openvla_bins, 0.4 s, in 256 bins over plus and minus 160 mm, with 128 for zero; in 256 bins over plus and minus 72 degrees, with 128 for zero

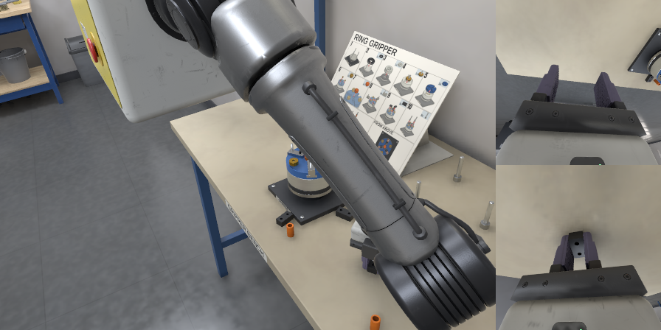R 269 205 847, 12 81 58, 84 23 -50, 20. L 17 -272 1195, 12 81 58, 41 49 -77, 60. Base. Camera 698, -11 -81 -58

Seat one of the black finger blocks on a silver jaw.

127 123 124 128 128 128 1 128 128 128 128 128 128 164 128 128 128
